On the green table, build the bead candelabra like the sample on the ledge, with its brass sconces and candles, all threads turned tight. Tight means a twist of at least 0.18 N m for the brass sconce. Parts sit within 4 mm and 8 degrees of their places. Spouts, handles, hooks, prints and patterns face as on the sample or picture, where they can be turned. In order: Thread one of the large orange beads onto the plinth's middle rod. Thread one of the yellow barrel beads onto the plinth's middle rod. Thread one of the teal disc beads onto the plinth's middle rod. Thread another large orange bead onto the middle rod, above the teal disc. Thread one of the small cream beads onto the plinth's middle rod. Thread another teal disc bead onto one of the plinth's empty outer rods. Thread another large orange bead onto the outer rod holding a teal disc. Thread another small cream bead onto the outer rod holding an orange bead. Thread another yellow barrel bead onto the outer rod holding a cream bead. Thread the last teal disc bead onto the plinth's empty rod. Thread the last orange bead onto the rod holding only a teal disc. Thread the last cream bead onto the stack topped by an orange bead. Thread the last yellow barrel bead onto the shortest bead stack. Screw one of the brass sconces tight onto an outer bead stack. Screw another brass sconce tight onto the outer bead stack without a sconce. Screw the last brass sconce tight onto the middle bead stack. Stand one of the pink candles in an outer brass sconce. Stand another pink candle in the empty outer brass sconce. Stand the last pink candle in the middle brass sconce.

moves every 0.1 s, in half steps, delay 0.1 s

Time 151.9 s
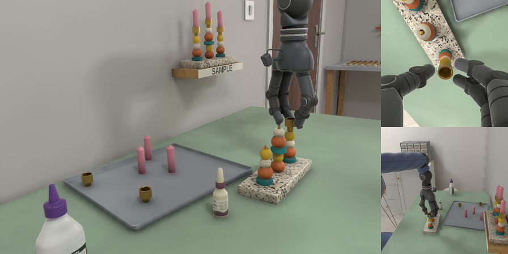C515 R561550443500600499463501593032t500472676i515526678m485526678e657439483

R499498494500488500500e494450483
R499496496502490500500e491416471
R502494500502494501500e496434474
R504494499
hold
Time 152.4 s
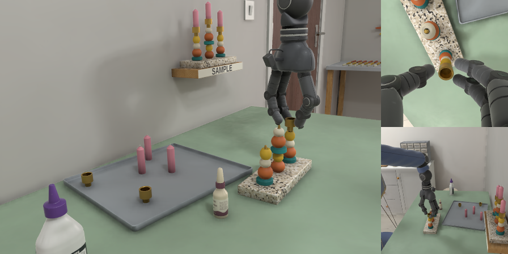C515 R561549442500600500455500589032t500472676i515526678m485526678e655425478

hold
R500498498500502500500t500502500i500498500m500498500e501514506
R500498498500504500500t500510500i500495500m500490500e504522509
R500498500500506500500e504526509
R500496500500510500500t500505500i500495500m500495500e507530511
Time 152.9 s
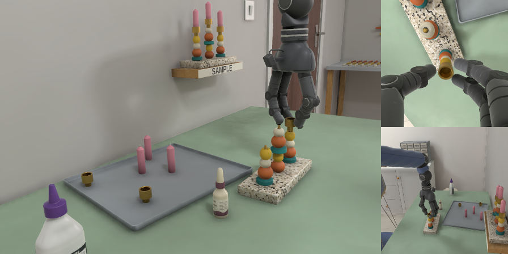C515 R561550443500600500457500590023t500477677i515523678m485522678e656426479

R500498498500520500500t500499500i500495500m500497500e505538513
R500498498500532500500i500495500m500499500e506540515
R500498498500556500500t500504499i500500499m500498499
R500496498502582500500t500508498i500498499m500496499
R499496496502594500500m500495498
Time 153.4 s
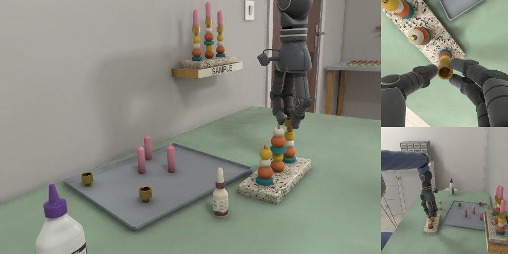C515 R561550443500600500491500600018t500478677i515518678m485518678e657434482

R499496496502594500500i500497499e500508502
R500498498500594500500i500496498m500495498
R500496498500594500500e505508503
R500496500500596500500
R500496498502596500500t500506498i500496499m500496499e500506502
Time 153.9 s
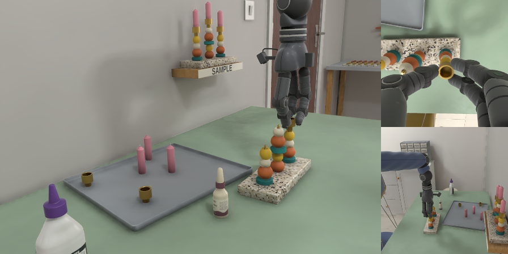C515 R560550443500600500572500570016t500480677i515519677m485517678e656436482

R500496498502596500500
R500496498500596500500e505508503
R502496500500594500500
R502496500500596500500e502508501
R502496500502596500500
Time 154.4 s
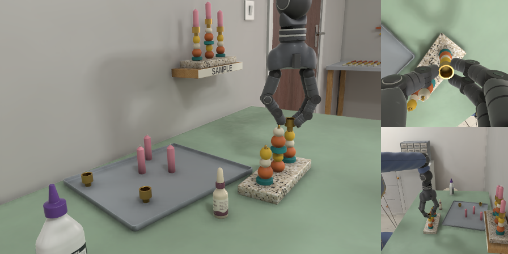C515 R560550443500600500598500479016t500480677i515519677m485517678e657437483

R502496500502596500500
R501496498500594500500e502510501
R501496498500594500500
R501496498500596500500e502508501
R501496498500596498500
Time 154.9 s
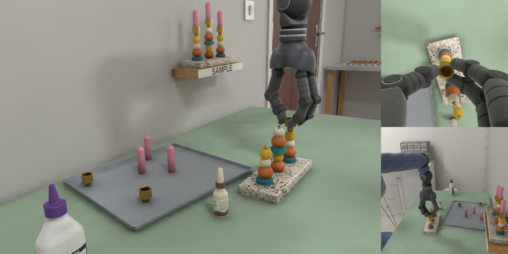C515 R560550444500600500544500410016t500480677i515519678m485517678e657439484

R501496498500594498500e500508502
R501496498502594500500
R501496498502596500500e505508503
R501496498500596500500
R501496498500594500500e504508501
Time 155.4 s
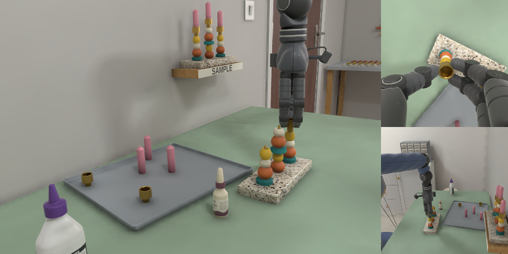C515 R560550444500600500467500406016t500480677i515519678m485517678e657440484

R503496495502594500500
R501496496502594500500e502496500
R501496496500592500500e503492497
R501496496500594500500
R501496496500596500500e502508501
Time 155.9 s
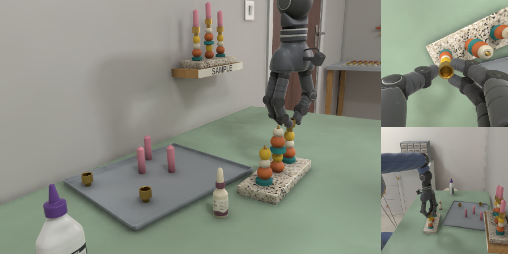C515 R561550443500600500406500465016t500480677i515519678m485517678e657439484

R501496496500596500500
R501496496502594500500e503508503
R501496496500584500500
R499496496500570500500e502506501
R500496498500542500500
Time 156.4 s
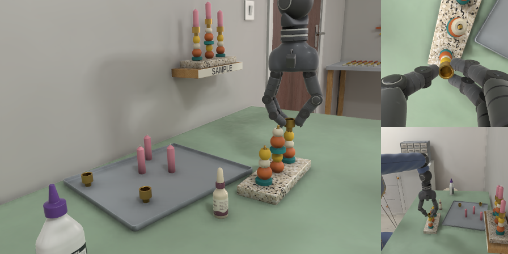C515 R561550443500600500414500552016t500480677i515519678m485517678e657440484

hold
hold
hold
R501496498500496500500t500503499i500498500m500498500
R501496498500492500500t500501500i500499500m500499500
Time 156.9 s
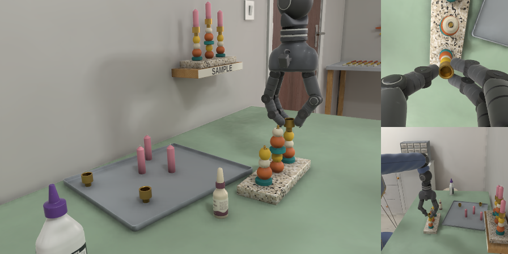C515 R561550443500600500417500556016t500480677i515519678m485517678e657440484

R500496498500482500500t500498500i500501500m500502500
R500496498500468500500t500497500i500503500m500503500
R500496498500442500500t500496500i500504500m500505500e502498500
R500498500500418500500t500494500i500507500m500508500
R500496500500406500500i500504500e502498500
